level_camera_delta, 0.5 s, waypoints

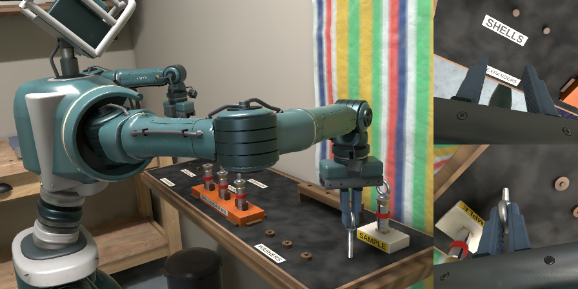R 236 386 807, -1 100 0, -100 -1 -2, 8. L -144 340 1427, 1 100 0, 68 -1 -73, 42. Base. Camera 484, -2 25 97, 100 8 0

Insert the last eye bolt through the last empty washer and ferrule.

R491472511500499500499 B500500500
